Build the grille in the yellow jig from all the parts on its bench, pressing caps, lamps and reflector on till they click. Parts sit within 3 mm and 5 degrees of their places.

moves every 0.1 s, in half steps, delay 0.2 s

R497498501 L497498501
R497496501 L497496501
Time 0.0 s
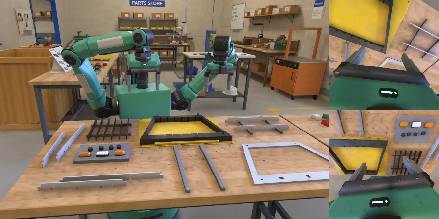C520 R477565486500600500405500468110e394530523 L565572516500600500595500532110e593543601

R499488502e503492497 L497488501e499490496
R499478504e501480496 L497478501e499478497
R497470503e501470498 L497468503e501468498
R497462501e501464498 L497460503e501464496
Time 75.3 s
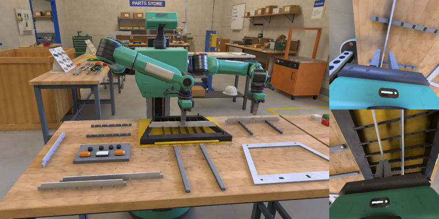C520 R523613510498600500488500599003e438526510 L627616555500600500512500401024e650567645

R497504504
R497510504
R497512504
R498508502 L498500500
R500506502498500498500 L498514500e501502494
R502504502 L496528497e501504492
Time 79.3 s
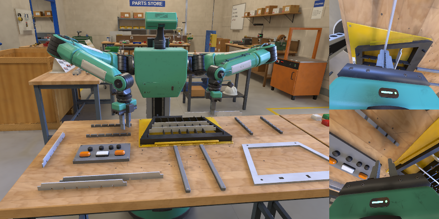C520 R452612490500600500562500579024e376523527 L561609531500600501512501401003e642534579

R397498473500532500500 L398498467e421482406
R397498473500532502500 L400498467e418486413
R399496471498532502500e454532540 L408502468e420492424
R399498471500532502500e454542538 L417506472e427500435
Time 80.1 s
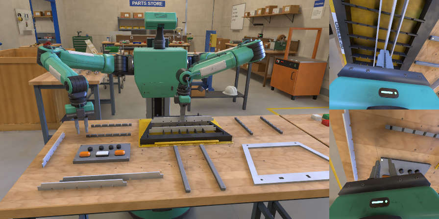C520 R404612476501600501593499537024e349538548 L522613518499600500512500401003e609528541

R407500474498530502500
R415506476498528502500
R444518484500518502500 L502498502
R473526494500508500500
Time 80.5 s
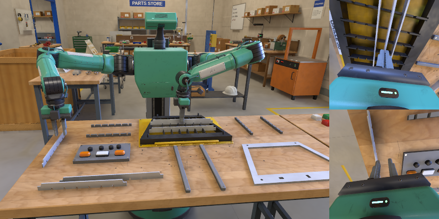C520 R385612471500600500598500518024e346540553 L522614518498600500512500401003e608528541

R494518499
hold
hold
hold
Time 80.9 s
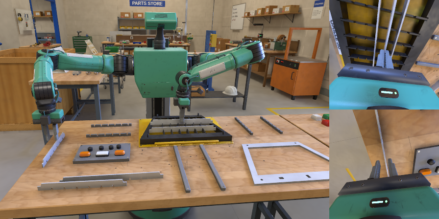C520 R379617469500600501599500512024e345542553 L522614518499600500512500401003e609528541

hold
hold
R504496503 L504498503
R508496503 L506498503
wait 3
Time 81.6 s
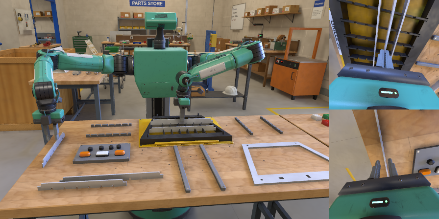C520 R380617469500600500599500512024e345542553 L523614518499600500512500401003e609528541

L500506502
L498514500500500502500
L498514500
R502500502 L502510500
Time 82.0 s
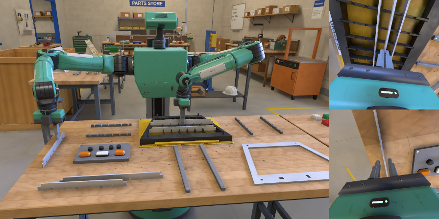C520 R380617469500600500599500512024e345542553 L522615518498600500511500401003e609529541

R500516502500502502500 L504506503
R500532502 L506504503500500498500
R500536502e504520488 L504506503
R500530502500500500476e504520488 L502510502500500498500
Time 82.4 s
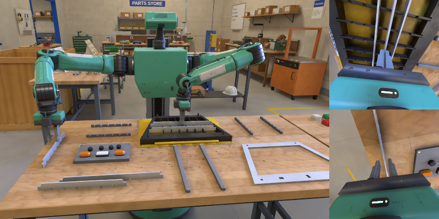C520 R380620469499600500599501511024e345543553 L522617518498600500511500401003e609531540

R500518502e503512492 L500512502
L500510502
L502508502
L502506502
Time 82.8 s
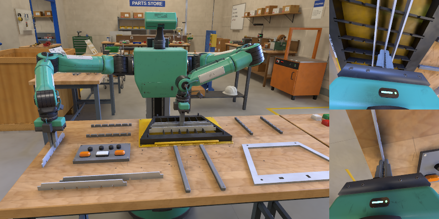C520 R380625469499600501599501511003e346546552 L522620518499600500512500401003e608531539

L502504502
hold
hold
L502500502500500500513
hold
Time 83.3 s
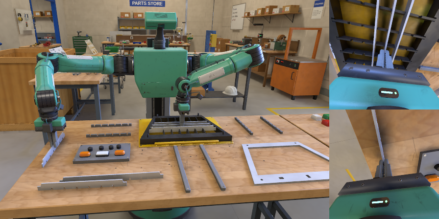C520 R380625469499600500599501511003e346546552 L523621518499600500511500401003e608532539

hold
hold
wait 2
R502472502 L502474502
R506448503 L508450503
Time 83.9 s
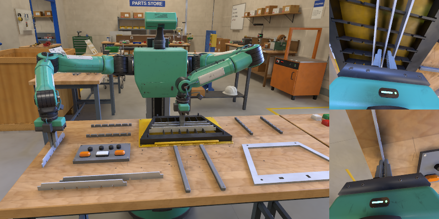C520 R380625469499600501599501511003e346546552 L523621518499600500512500401016e608532539

R517428510500496500500 L531440509
R532424519500490500500 L557446512e550474548
R558444531500480500500 L585466514
R583472544500474500500 L603488517
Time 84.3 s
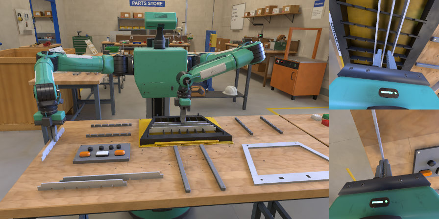C520 R382614470500600500599500513003e345543554 L527611519499600500511500401016e614527546

R594488548500470500500e510488487 L610498520
R596496550502470500500e515486480 L609498518500500498500
R596500552502470500500e518488476 L607500517
R596500552500470500500e522488471 L606500519
